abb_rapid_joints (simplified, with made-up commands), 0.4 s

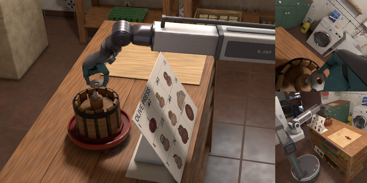R joints -14 98 190 -9 -62 16, 803 175 242, -1 -1 -100, 100 0 -1, 24, tips 15 15 122, 16 75 123, 7 32 70, -8 29 65, -16 31 56. Torso joints 712. Base. Camera 286 1400 1137, 23 -78 -58, -97 -25 -5
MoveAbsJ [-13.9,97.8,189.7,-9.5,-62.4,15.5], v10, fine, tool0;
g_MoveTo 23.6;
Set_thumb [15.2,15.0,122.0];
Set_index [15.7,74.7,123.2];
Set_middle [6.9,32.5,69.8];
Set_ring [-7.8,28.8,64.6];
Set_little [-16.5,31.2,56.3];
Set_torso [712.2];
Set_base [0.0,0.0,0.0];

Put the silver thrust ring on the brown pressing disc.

MoveAbsJ [-14.7,97.0,194.6,-9.8,-61.5,16.6], v50, fine, tool0;
g_MoveTo 8.1;
Set_thumb [16.2,30.7,118.9];
Set_index [17.2,58.0,121.0];
Set_ring [-8.2,28.3,63.6];
Set_little [-16.5,31.3,57.5];
